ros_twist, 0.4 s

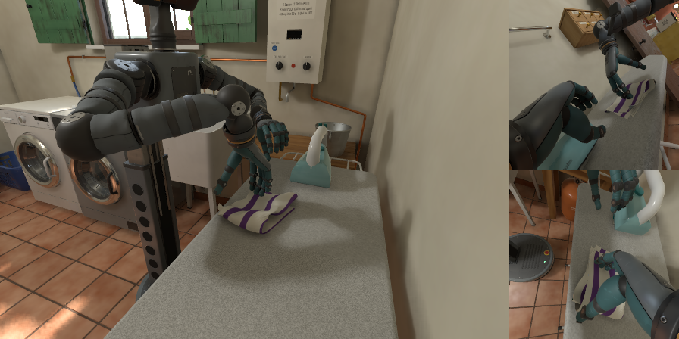R 384 -209 935, -25 -22 -94, 41 86 -31, 96, tips 15 -12 123, 21 106 124, 5 106 126, -13 107 122, -28 104 102. L 404 -24 964, 38 -58 -72, -40 60 -69, 45, tips 15 -17 125, 21 -77 125, 4 -77 125, -12 -78 122, -28 -80 109. Camera 607 -688 1230, -32 85 -42, 93 36 1

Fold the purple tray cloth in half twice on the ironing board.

right_twist: {linear: {x: 0.114, y: -0.005, z: 0.028}, angular: {x: 0.22, y: -0.23, z: 0.12}}
right_gripper: {position: 0.096}
right_thumb: {thumb_x: 0.000, thumb_y: 0.000, thumb_z: 0.000}
right_index: {index_x: 0.000, index_y: 0.000, index_z: 0.000}
right_middle: {middle_x: 0.000, middle_y: 0.000, middle_z: 0.000}
right_ring: {ring_x: 0.000, ring_y: 0.000, ring_z: 0.000}
right_little: {little_x: 0.000, little_y: 0.000, little_z: 0.000}
left_twist: {linear: {x: -0.007, y: 0.014, z: 0.002}, angular: {x: -0.01, y: -0.01, z: -0.03}}
left_gripper: {position: 0.045}
left_thumb: {thumb_x: 0.000, thumb_y: 0.000, thumb_z: 0.000}
left_index: {index_x: 0.000, index_y: 0.000, index_z: 0.000}
left_middle: {middle_x: 0.000, middle_y: 0.000, middle_z: 0.000}
left_ring: {ring_x: 0.000, ring_y: 0.000, ring_z: 0.000}
left_little: {little_x: 0.000, little_y: 0.000, little_z: 0.000}
